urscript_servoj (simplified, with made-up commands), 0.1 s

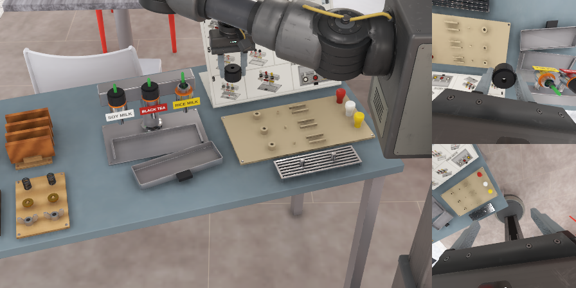R joints 145 -6 -133 103 -29 44 -158, 457 -7 448, 0 0 -100, 0 -100 0, 110. L joints 102 64 -115 110 -75 0 142, 445 450 224, 0 -1 -100, -13 99 -1, 45. Torso joints 865. Base. Camera -840 465 1131, 74 2 -67, 0 -100 -3
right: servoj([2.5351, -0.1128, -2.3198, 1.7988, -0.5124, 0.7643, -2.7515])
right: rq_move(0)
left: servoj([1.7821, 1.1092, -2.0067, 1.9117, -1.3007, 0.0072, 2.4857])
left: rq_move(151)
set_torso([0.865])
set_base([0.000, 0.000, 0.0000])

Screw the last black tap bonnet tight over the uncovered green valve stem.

right: servoj([2.5377, -0.1119, -2.3199, 1.7980, -0.5128, 0.7681, -2.7526])
left: servoj([1.8966, 1.1524, -2.0878, 1.8577, -1.3186, 0.0642, 2.5483])
left: rq_move(174)
set_torso([0.863])
